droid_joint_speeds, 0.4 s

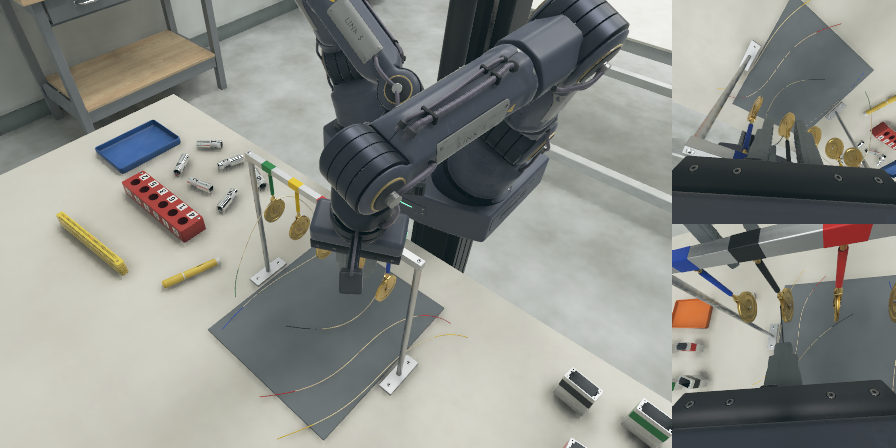R joints -32 42 30 108 -83 44 -71, 405 162 1073, 55 31 -77, 18 -95 -26, 0. L joints 0 33 8 69 -13 90 -140, 509 202 1127, -19 -17 -97, 50 -87 6, 24. Torso joints 576. Base. Camera 845 476 1654, -51 -47 -72, -68 73 0

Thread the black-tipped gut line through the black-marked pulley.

[0.14, 0.04, 0.07, -0.19, 0.25, -0.02, -0.35, 1.00, 0.02, 0.30, 0.06, -0.25, 0.10, 0.32, -0.14, 0.78, 0.000, 0.000, 0.000, 0.000]
